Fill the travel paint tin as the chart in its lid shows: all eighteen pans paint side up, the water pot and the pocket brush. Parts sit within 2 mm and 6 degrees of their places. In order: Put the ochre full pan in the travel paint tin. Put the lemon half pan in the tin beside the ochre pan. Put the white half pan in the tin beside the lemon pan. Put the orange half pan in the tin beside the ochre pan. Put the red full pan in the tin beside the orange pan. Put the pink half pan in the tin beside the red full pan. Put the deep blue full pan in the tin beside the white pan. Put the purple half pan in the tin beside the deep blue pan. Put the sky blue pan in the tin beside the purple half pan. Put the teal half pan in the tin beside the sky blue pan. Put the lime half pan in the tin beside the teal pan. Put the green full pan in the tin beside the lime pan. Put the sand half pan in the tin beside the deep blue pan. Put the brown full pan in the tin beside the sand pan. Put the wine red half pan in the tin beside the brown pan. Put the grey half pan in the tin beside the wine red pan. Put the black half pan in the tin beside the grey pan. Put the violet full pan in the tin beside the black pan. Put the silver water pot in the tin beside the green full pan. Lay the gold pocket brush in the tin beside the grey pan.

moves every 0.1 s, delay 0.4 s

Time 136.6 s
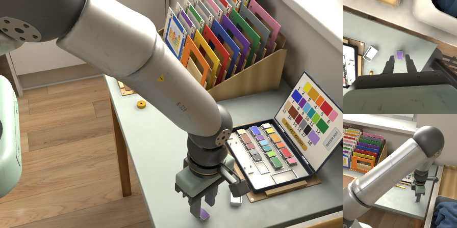C542 R517674370500600500424500435031e467544345

R500511500500499500500
R501511499
R500508499
R500505500
R500503500
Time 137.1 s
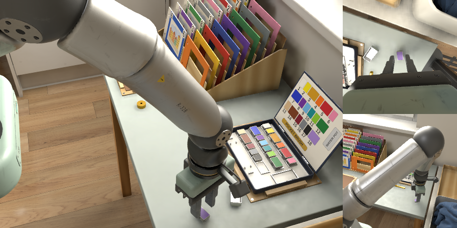C542 R517676370500600500424500435031e468546345

hold
hold
R500500501500500500486
hold
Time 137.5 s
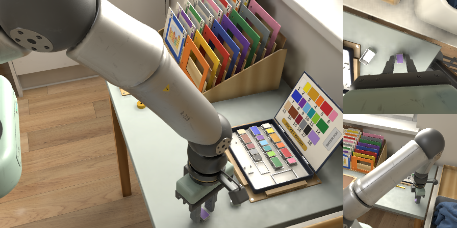C542 R518679370500600500425500434031e470548345

R500500500
hold
hold
hold
